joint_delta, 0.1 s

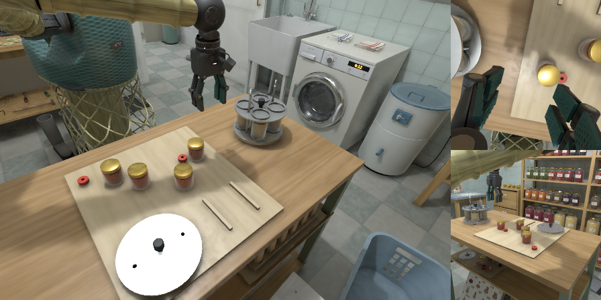R joints 114 35 68 97 109 80 -103, 775 -114 207, 1 1 -100, -34 -94 -1, 66. Torso joints 631. Base. Camera 1171 -624 565, -41 64 -65, 82 57 3

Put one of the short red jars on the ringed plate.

R490535480528480486501500 B500500500
